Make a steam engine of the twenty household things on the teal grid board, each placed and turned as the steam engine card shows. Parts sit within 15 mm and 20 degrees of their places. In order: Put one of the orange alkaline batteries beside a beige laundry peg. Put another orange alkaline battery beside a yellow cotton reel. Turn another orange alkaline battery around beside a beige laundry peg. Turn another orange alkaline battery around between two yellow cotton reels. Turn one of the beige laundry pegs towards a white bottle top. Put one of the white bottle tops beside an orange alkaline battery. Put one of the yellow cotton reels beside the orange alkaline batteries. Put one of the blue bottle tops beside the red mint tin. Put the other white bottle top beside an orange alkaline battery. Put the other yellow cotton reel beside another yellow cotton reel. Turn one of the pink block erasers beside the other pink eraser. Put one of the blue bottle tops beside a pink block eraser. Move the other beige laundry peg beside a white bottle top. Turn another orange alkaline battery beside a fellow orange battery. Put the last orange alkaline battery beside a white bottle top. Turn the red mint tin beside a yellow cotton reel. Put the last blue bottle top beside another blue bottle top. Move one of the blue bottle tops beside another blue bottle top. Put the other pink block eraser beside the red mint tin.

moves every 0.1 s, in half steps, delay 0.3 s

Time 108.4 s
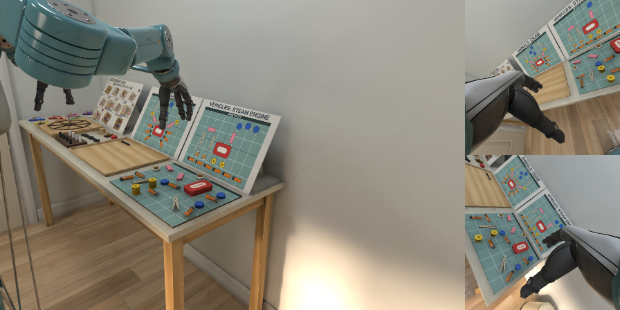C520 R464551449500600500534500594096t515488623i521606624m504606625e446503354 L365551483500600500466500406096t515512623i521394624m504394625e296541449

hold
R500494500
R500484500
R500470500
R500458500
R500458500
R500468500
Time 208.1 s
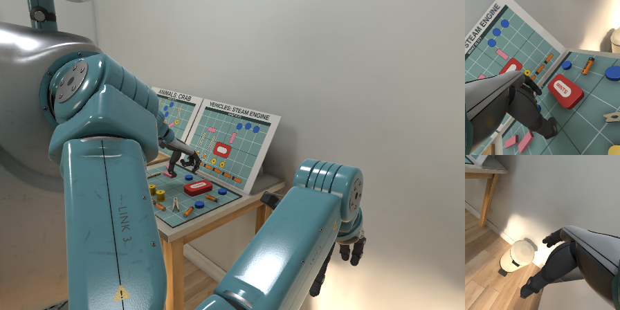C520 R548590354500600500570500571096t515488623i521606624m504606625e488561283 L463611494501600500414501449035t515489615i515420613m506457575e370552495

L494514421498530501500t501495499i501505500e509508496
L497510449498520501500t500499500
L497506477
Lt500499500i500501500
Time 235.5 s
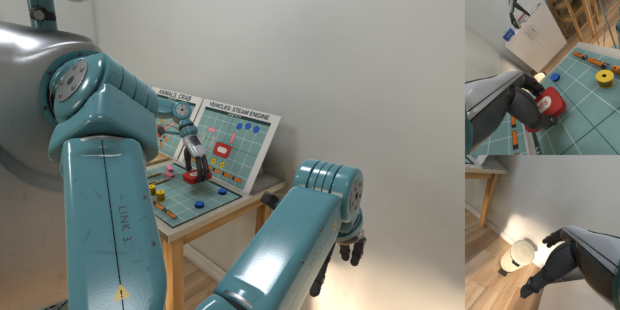C520 R548590354500600500570500571096t515488623i521606624m504606625e488561283 L473608490500600501431500572049t515486624i523421625m506421625e392544497

L472500494500430500500
L472500494499430498500
L471500492499430498500
L470500495500430500500
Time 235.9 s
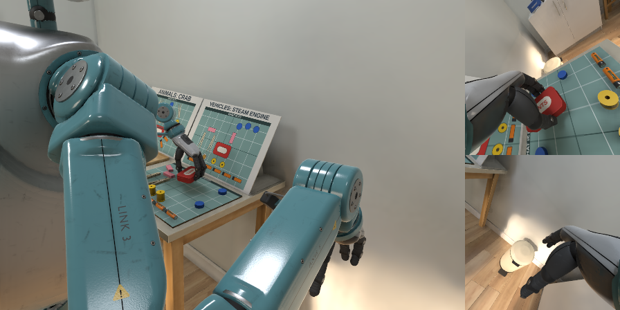C520 R548590354500600500570500571096t515488623i521606624m504606625e488561283 L467608489499600501406499535049t515486624i523421625m506421625e378541499

L473498496500428500500
L473498496499428498500e484520491
L473502498499430498500
L474508500500436500500
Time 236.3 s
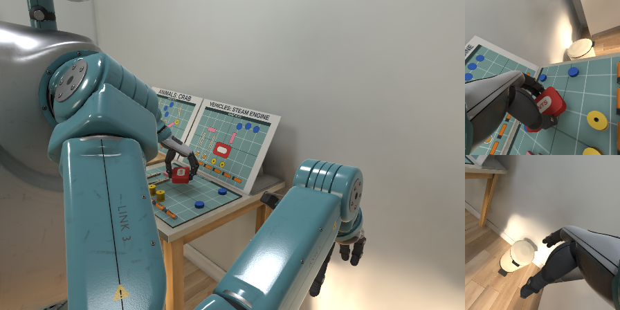C520 R548590354500600500570500571096t515488623i521606624m504606625e488561283 L461608488499600500400499491049t515486624i523421625m506421625e368542498

L480512497500446500500
L486514497500462500500
L490512497501478502500
hold
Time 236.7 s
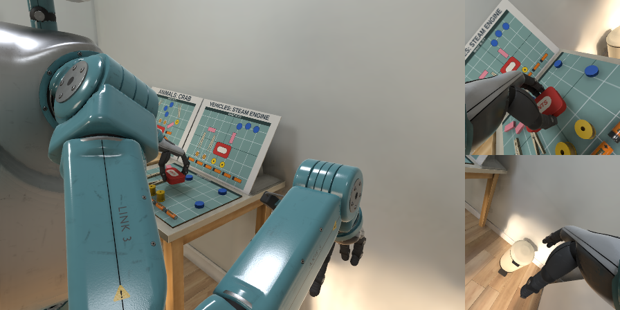C520 R548590354500600500570500571096t515488623i521606624m504606625e488561283 L455609487500600500421500439049t515486624i523421625m506421625e366547496

hold
L500500500500500500500
hold
hold
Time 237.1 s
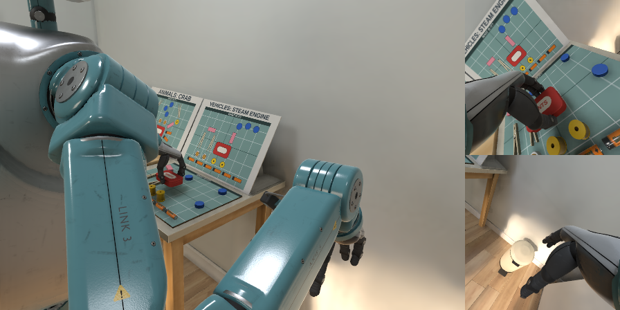C520 R548590354500600500570500571096t515488623i521606624m504606625e488561283 L453611487500600500430500428049t515486624i523421625m506421625e367551495

L500514500
L500530500
L500536500
L500534500
L500526500
L500518500t502471493i499516497m500516496
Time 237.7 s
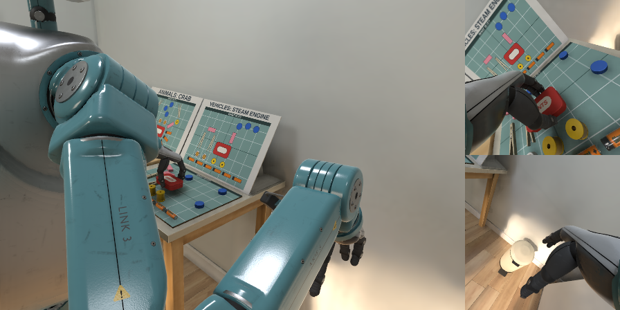C520 R548590354500600500570500571096t515488623i521606624m504606625e488561283 L453615487500600500430500428049t515486624i523421625m506421625e368552494

L500510500t501490499i500505499m500505499
Lt500501500i500499500m500499500
Lt500501500i500498500
L500500500t500501500i500498500m500498500
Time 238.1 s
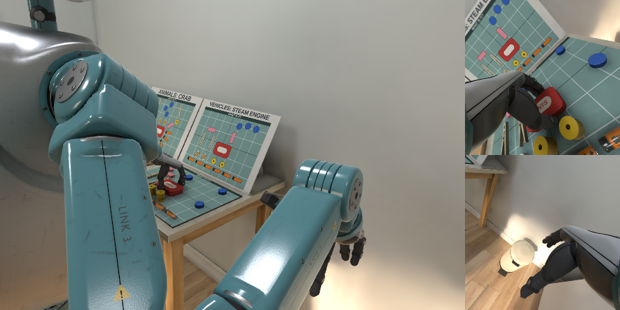C520 R548590354500600500570500571096t515488623i521606624m504606625e488561283 L453620487500600500430500428050t515487624i524421625m507421625e368555493

Lt500501500i500498500m500498500
Lt500505500i500495500m500494500
Lt500507500i500493500m500492500
Lt500504500i500495500m500495500
L500498500t500501500i500498500m500499500
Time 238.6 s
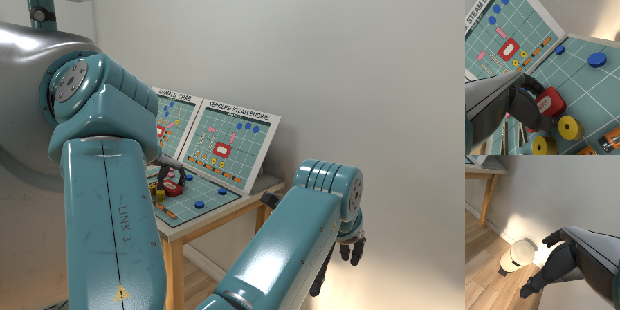C520 R548590354500600500570500571096t515488623i521606624m504606625e488561283 L453620487500600500430500428056t515490624i524419625m506419625e368555493

L500488500t500499500
L500474500
L500464500t500499500e499480509
L504460499t500497500i500503500m500503500
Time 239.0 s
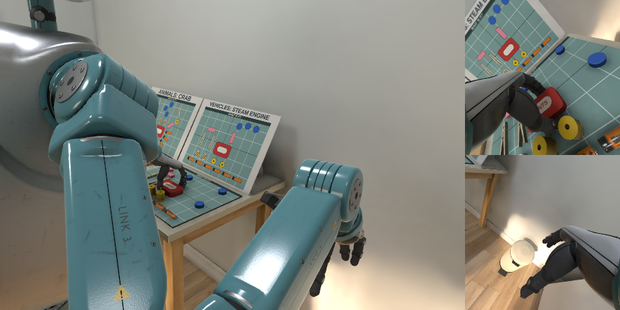C520 R548590354500600500570500571096t515488623i521606624m504606625e488561283 L453620487500600500430500428067t515495624i524413625m507412625e368555493

L517462484t500492500i500509500m500508500
L535468469t500499500i500501500m500501500
L559480453t501489500i500505500m500505499
L574494438t500499500m500503500e594530486
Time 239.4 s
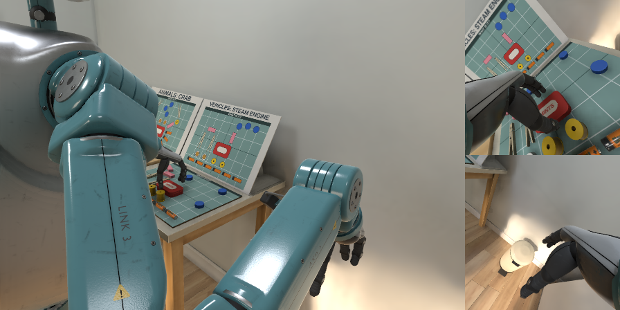C520 R548590354500600500570500571096t515488623i521606624m504606625e488561283 L453613487500600500430500428065t515493624i524413625m506414625e368552494

L580500431t500496500i500505500m500505500e603530478
L579500434t500497500i500505500m500505500e600526471
L565500446t500487499i499506500m500505499e579518471
L546500460t500499500i500502500m500502500e555512476
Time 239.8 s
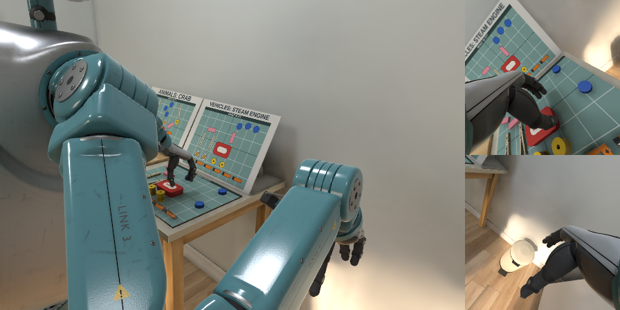C520 R548590354500600500570500571096t515488623i521606624m504606625e488561283 L465609477500600500430500428050t516485625i524419625m506420625e382556493

L524500480t500495499i500504499m500503499e529506486
Lt500504500i501499500m500499501
L500500500i500499500
hold
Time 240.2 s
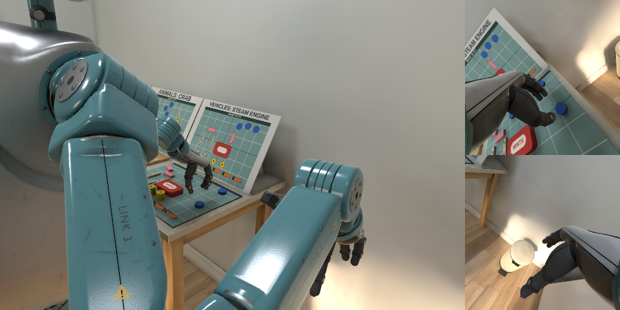C520 R548590354500600500570500571096t515488623i521606624m504606625e488561283 L479609465500600500430500428038t515479624i523425625m506425625e399560488

L500504500
L498520501
L498538501
L500546500
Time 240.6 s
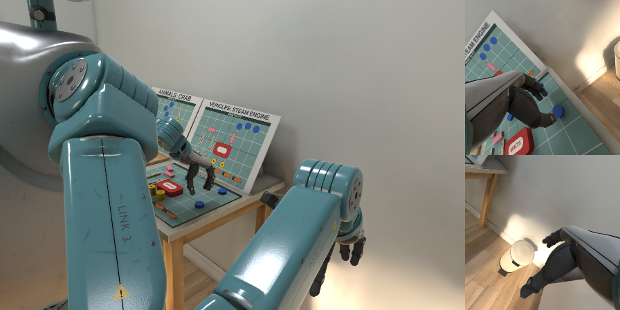C520 R548590354500600500570500571096t515488623i521606624m504606625e488561283 L480609464500600500430500428042t515482624i524425625m506424626e401560487

L500544500
L500534500
L500522500t500497500i500502500m500503500
L500512500t500495500i500505500m500506500
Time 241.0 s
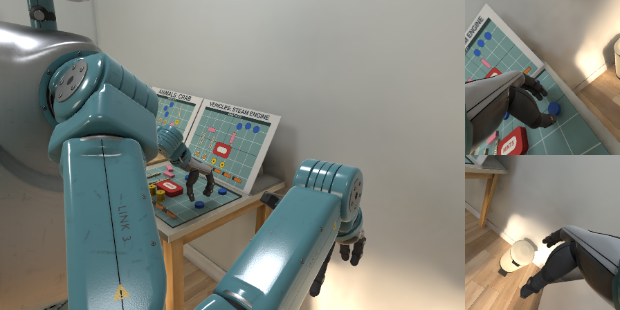C520 R548590354500600500570500571096t515488623i521606624m504606625e488561283 L480615465500600500430500428042t515482624i524425625m506424626e400563485

hold
L500502500t500496500i500505500m500506500
Lt500497500i500504500m500506499
Lt500497500i500504500
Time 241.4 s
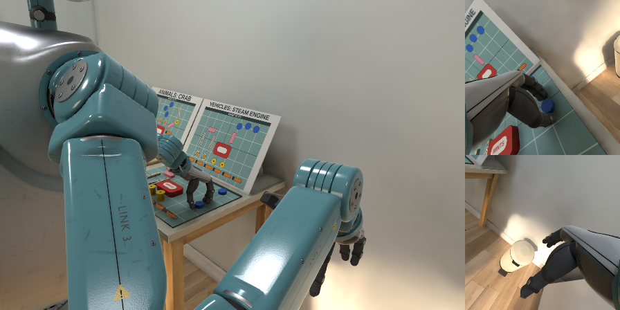C520 R548590354500600500570500571096t515488623i521606624m504606625e488561283 L480621465500600500430500428038t515480624i524427625m506426626e399565484

Lt500497500m500503500
Lt500501500i501500500m500500501
Lt500489498i500505499m500505499
L500500500t501479494i499510497m499510496
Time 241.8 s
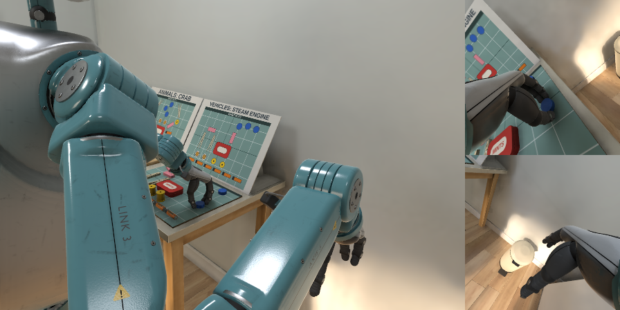C520 R548590354500600500570500571096t515488623i521606624m504606625e488561283 L480621465500600500430500428028t515476624i524432625m506433625e399565484

L500494500t502475492i498512496m499512495
L500486500t502481494i498511497m499510496e505490507
L500476500t502485496i498510498m500508497
L500470500t501490498i499507499m500505499
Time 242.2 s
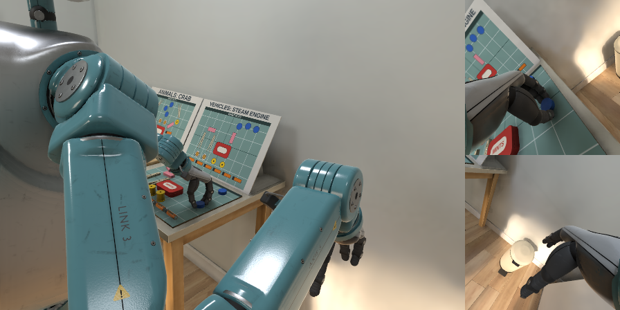C520 R548590354500600500570500571096t515488623i521606624m504606625e488561283 L480621465500600500430500428023t515473624i524434625m506434625e399565484

L500466500t501492498i499506499
L501466502t501493499i500505499m500503499
L504466511t501495499i500504499m501502499
L509470529t500496499i500503499
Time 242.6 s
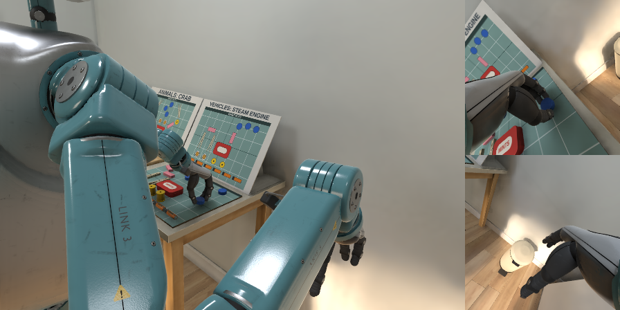C520 R548590354500600500570500571096t515488623i521606624m504606625e488561283 L480616464500600500430500428023t515473624i524434625m506436625e399563486

L514482551t500497499i499502499m500501500
L519494568m500501500e494476517
L524500583e494474517
L527502590t500494499i500503499m500502499e496478512
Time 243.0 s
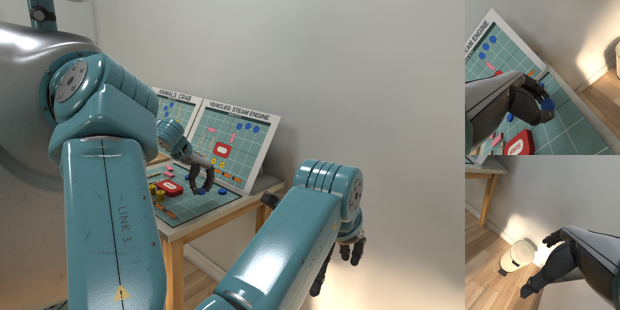C520 R548590354500600500570500571096t515488623i521606624m504606625e488561283 L481609467500600500430500428024t515474624i524434625m506435625e400560488

L526504587t501492499i500504500m500503499e499484509
L522510577t501490498i499505499m500504498e502490506
L517514558t501489498i499506499m500505499e505494502
L510512537t501491498m500504499
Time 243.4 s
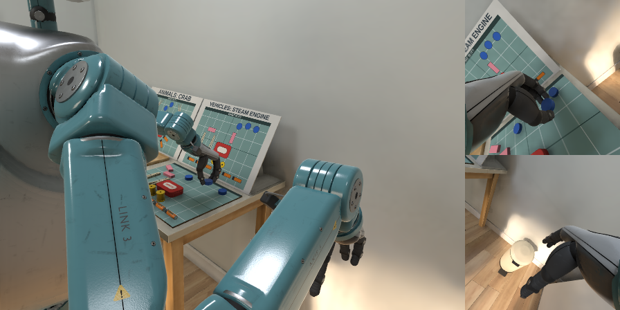C520 R548590354500600500570500571096t515488623i521606624m504606625e488561283 L485609484499600500430499428025t515474624i524434625m506435625e399555491

L505508517t501494499i499504499m500502499
Lt500497499i499503499m500501499
Lt500498499i500502499
Lm500501500
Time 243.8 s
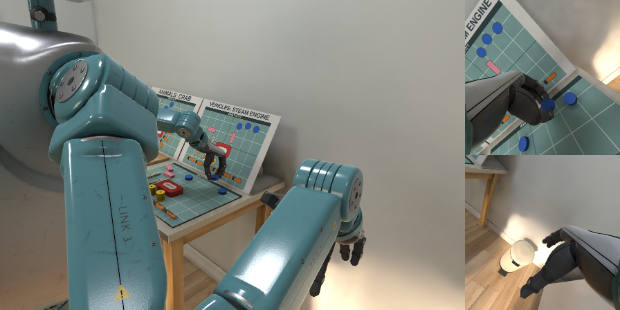C520 R548590354500600500570500571096t515488623i521606624m504606625e488561283 L489611497499600500430499428023t515473624i524434625m506435625e400553491

L499502498t501495499i500503499
L500514500t501491498i499504499m500503499
L500528500t501490498i499505499m500504499
L499536498
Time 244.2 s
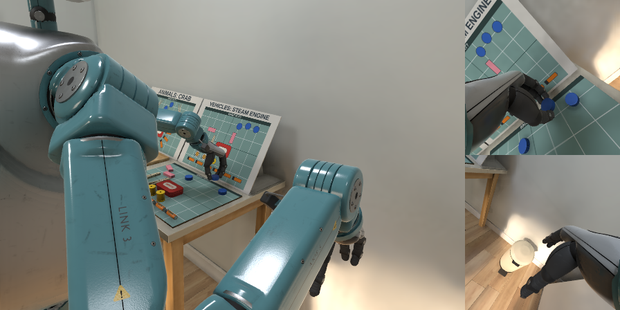C520 R548590354500600500570500571096t515488623i521606624m504606625e488561283 L489612498500600500430500428025t515475624i524434625m506435625e400554491

L499534498
L500526500t501492499
L501518502t500494499i499504499m500502499
L500508500t500498500i500501500m500501500
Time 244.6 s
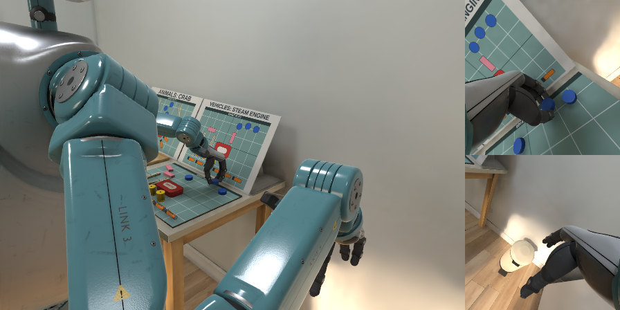C520 R548590354500600500570500571096t515488623i521606624m504606625e488561283 L489617498500600500430500428023t515473624i524434625m506435625e400556490

L500504500t500500499i500499500m500499500
Lt500501500i500498500m500499500
Lt500502500i500498500m500498500
Lt500502500i500497500m500497500
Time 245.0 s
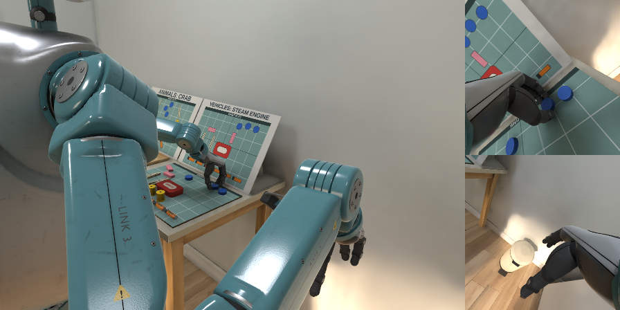C520 R548590354500600500570500571096t515488623i521606624m504606625e488561283 L489621498500600500430500428024t515474624i524434625m506435625e400558489

Lt500504500i500495500m500495500
hold
L500500500t500501500i500496500
L500498500m500499500
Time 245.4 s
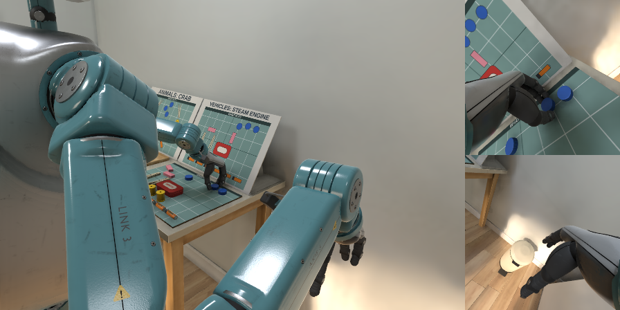C520 R548590354500600500570500571096t515488623i521606624m504606625e488561283 L489621498500600500430500428028t515476624i524432625m506433625e400558489

L500488500i500499500
L500474500i500501500m500498500
L500460500t500501500
L499454503t500503500i500498500m500496500
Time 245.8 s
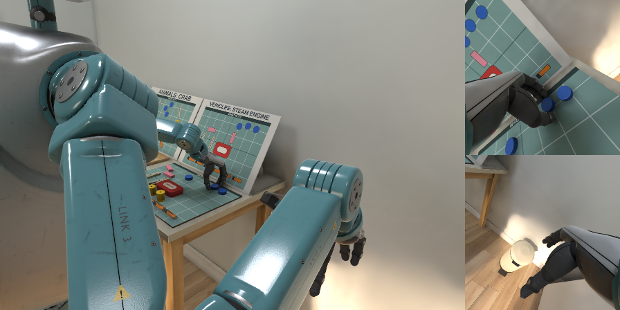C520 R548590354500600500570500571096t515488623i521606624m504606625e488561283 L489621498500600500430500428035t515478624i524427625m506430625e400558489

L485458510500504500500t500504500m500496500
L467466524500510500500e458472525
L445482539500516500500e436470528
L429494550500522500500
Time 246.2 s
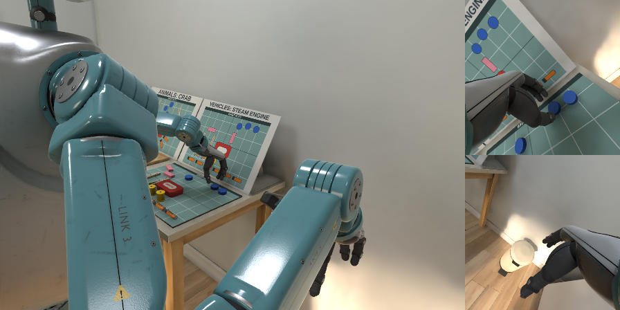C520 R548590354500600500570500571096t515488623i521606624m504606625e488561283 L489613498500600500430500428036t515479624i524427625m506427625e399555491

L423500555500524500500
L425500554500522500500
L440500543498518501500
L456500530498512501500
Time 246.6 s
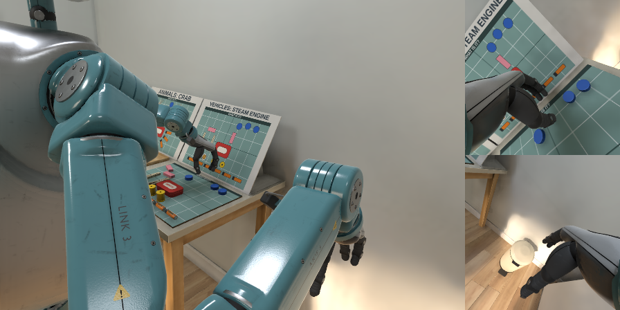C520 R548590354500600500570500571096t515488623i521606624m504606625e488561283 L478609505500600500423500437042t515482624i524425625m506424625e386549496

L477500518500506500500
hold
hold
hold
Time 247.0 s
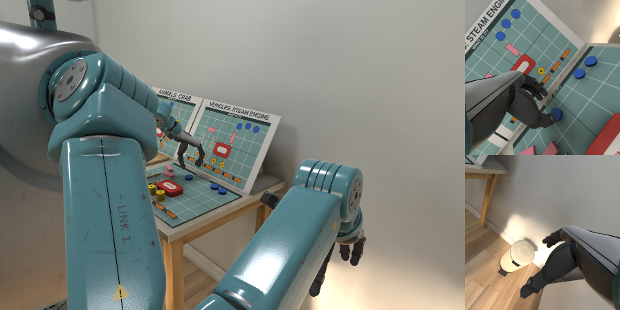C520 R548590354500600500570500571096t515488623i521606624m504606625e488561283 L465609515500600500415500448042t515482624i524425625m506424625e373545498

hold
L500520500
L500540500
L499548498
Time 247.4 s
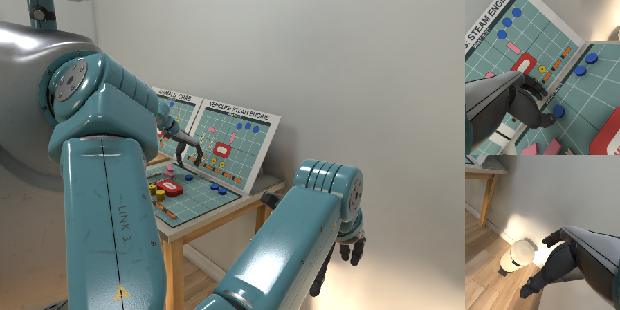C520 R548590354500600500570500571096t515488623i521606624m504606625e488561283 L464609516500600500414500448042t515482624i524425625m506424625e372545498

L498546501
L500536500
L500522500t500497500i500502500m500503500
L500510500t500495500i500505500m500505500
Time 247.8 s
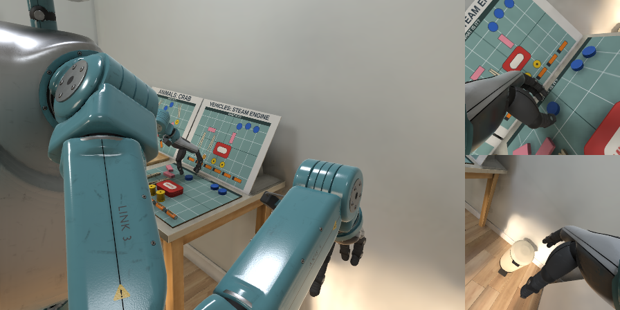C520 R548590354500600500570500571096t515488623i521606624m504606625e488561283 L464617515500600500414500448042t515482624i524425625m506424625e373548497

L500504500m500505500
L500502500t500496500i500505500m500505500
Lt500497500i500505500m500505500
Lt500497500
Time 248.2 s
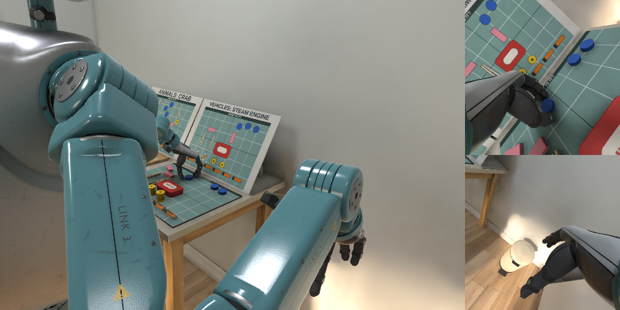C520 R548590354500600500570500571096t515488623i521606624m504606625e488561283 L464621516500600500414500448036t515479624i524428625m506428625e374550496

Lt500496500
Lt500496500m500501500
Lt501495499i499503499m500503499
L500500500t501485496i499508498m500508497
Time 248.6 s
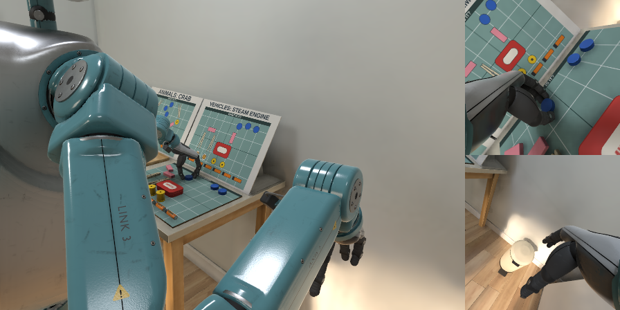C520 R548590354500600500570500571096t515488623i521606624m504606625e488561283 L464621515500600500414500448028t515477624i524433625m506433625e374550496

L500494500t502477493i498511497m499511496
L500486500t502481495m499509497e499486507
L500476500t501483495
L500470500t501485496i499509498m500507498
L500466500t501487496i499508498m500506498
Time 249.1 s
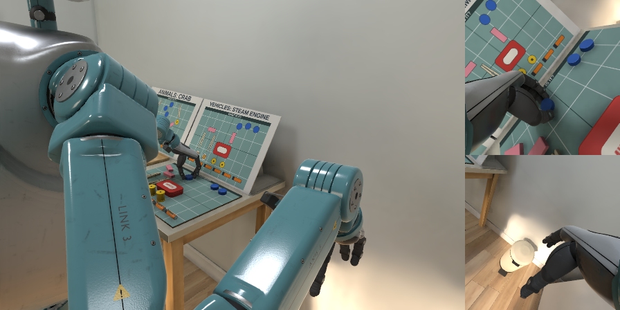C520 R548590354500600500570500571096t515488623i521606624m504606625e488561283 L464621515500600500414500448023t515473624i524435625m506436624e373550496

L505466496t500488497i499507498m500505498
L530466477t500490498i499505499
L558472457t500491498m500504499
L571494446t500492498
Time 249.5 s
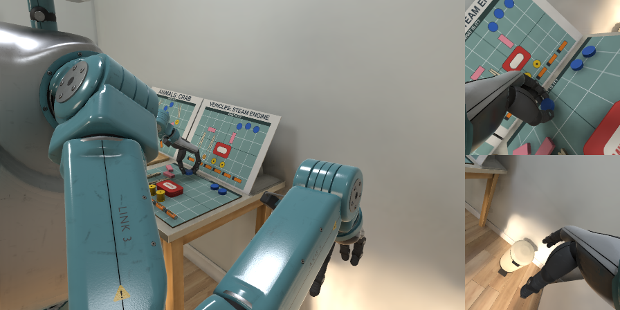C520 R548590354500600500570500571096t515488623i521606624m504606625e488561283 L464615515500600500414500448022t515473624i524435625m506436625e372547497

L567514447t500493498i500504499m501503499
L540516467t500494499
Li500503499m500502499
L500500500t500494499
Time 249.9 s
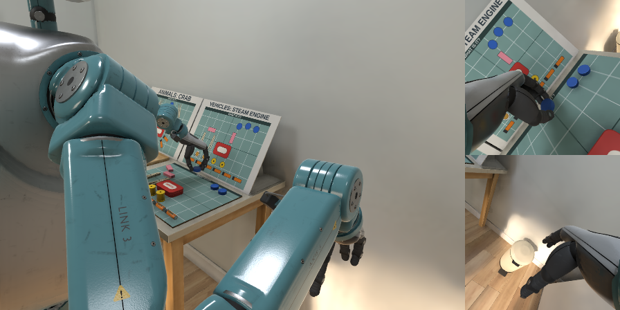C520 R548590354500600500570500571096t515488623i521606624m504606625e488561283 L474610508500600500414500448023t515474624i523435625m506435625e381548497

hold
L500502500
L500516500
L500530500t501492499i499504499m500504499
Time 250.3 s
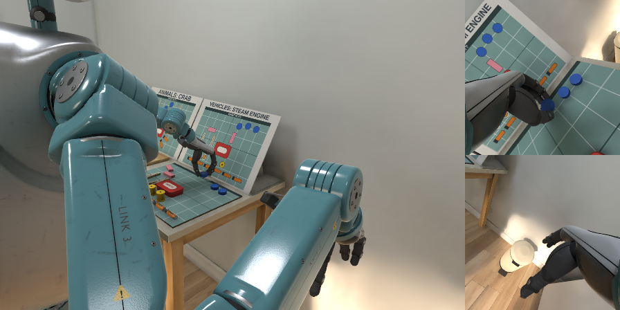C520 R548590354500600500570500571096t515488623i521606624m504606625e488561283 L479611504500600500414500448024t514474624i524435625m506435625e386550496

L500536500
L500534500e507508495
L500526500
L500514500t500496499i500503499m500502499
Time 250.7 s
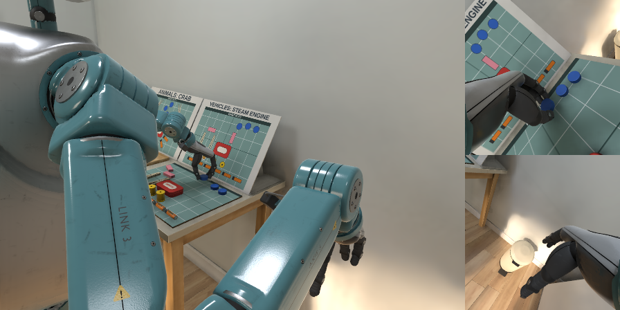C520 R548590354500600500570500571096t515488623i521606624m504606625e488561283 L479616504500600500414500448024t514474624i524435625m506435625e386552495

L500510500t500499500i500501500m500501500
Lt500501500i500499500m500499500
L500502500t500501500i500498500m500498500
Lt500502500i500498500m500498500
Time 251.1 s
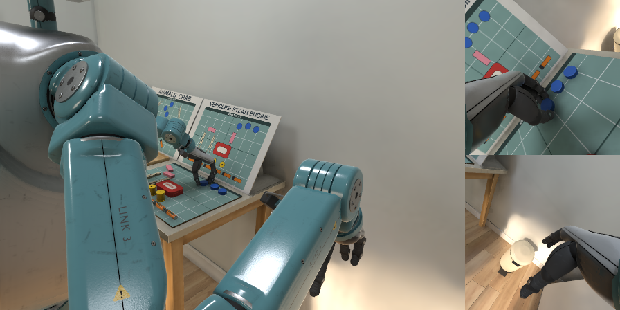C520 R548590354500600500570500571096t515488623i521606624m504606625e488561283 L479621504500600500414500448024t515475624i524435625m506435625e387554494

Lt500502500i500497500m500497500
Lt500506500i500495500m500494500
hold
Lt501506500i500497500
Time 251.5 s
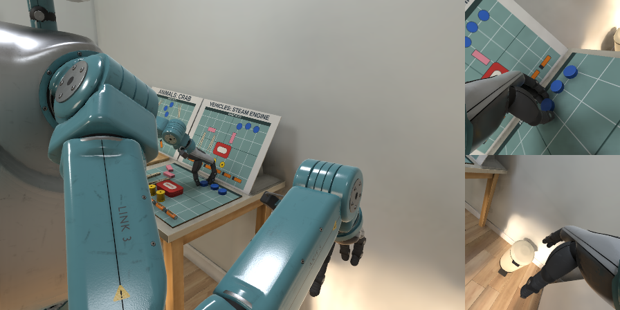C520 R548590354500600500570500571096t515488623i521606624m504606625e488561283 L479621504500600500414500448027t514476624i524433625m506433625e387554494

L500498500t501504500
L500488500
L500474500t501500500
L500460500t500498500
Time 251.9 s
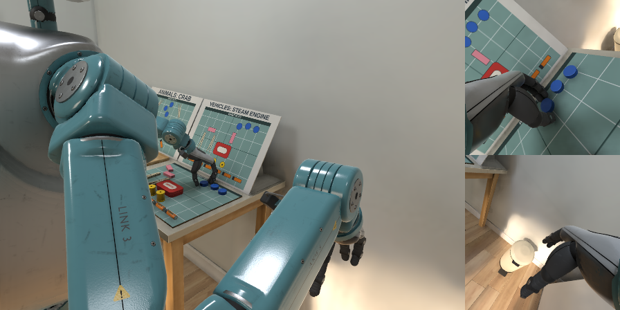C520 R548590354500600500570500571096t515488623i521606624m504606625e488561283 L479621504500600500414500448037t515480624i524428625m506428625e387554494

L497454503t500496500i500501500m500502500
L483458516500502500500t500496500
L463466532500504500500t500489498i499505499m500505498
L439482552498506501500t500498500i500501500m500501500
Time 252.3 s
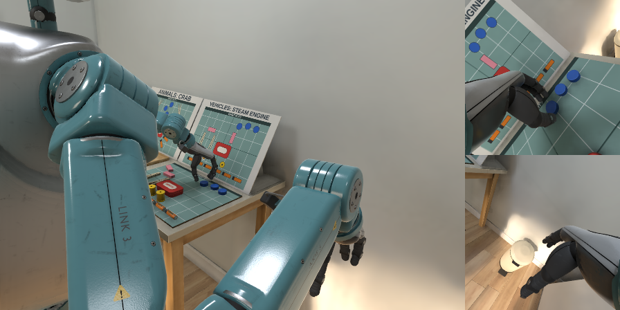C520 R548590354500600500570500571096t515488623i521606624m504606625e488561283 L479615504500600500414500448038t515481624i524428625m506428625e386552495

L422494568498506501500m500499500
L414500575500508500500e425466506
L412500576500508500500
L412500576500506500500
